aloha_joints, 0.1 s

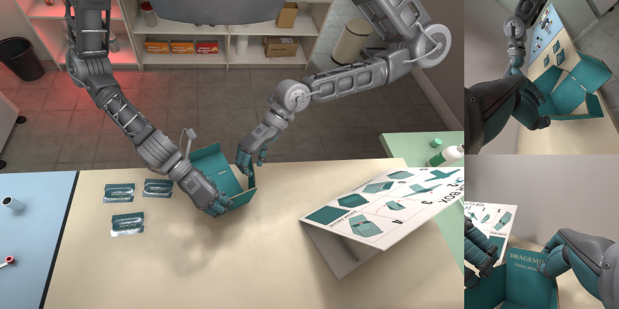R joints -2 25 -33 110 39 -29 13, 442 3 136, 9 62 -78, 88 31 36, 0, tips 15 42 122, 19 55 125, 4 53 124, -13 51 122. L joints 33 58 -83 134 7 -47 18, 337 85 136, 37 8 -93, -35 93 -6, 30, tips 15 -24 125, 21 -69 125, 4 -70 125, -12 -70 122. Torso joints 528. Camera 660 -44 745, -51 10 -86, 9 99 7
[0.584, 1.007, -1.447, 2.347, 0.123, -0.822, 0.306, 0.31, 0.015, -0.024, 0.125, 0.021, -0.069, 0.125, 0.004, -0.070, 0.125, -0.012, -0.070, 0.122, -0.041, 0.438, -0.585, 1.923, 0.685, -0.510, 0.225, 0.00, 0.015, 0.042, 0.122, 0.019, 0.055, 0.125, 0.004, 0.053, 0.124, -0.013, 0.051, 0.122, 0.528]

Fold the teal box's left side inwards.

[0.555, 0.997, -1.459, 2.283, 0.088, -0.755, 0.299, 0.31, 0.015, -0.024, 0.125, 0.021, -0.069, 0.125, 0.004, -0.071, 0.125, -0.012, -0.070, 0.122, -0.047, 0.439, -0.589, 1.912, 0.681, -0.504, 0.219, 0.00, 0.008, 0.054, 0.117, 0.020, 0.041, 0.120, 0.005, 0.045, 0.121, -0.012, 0.049, 0.121, 0.528]
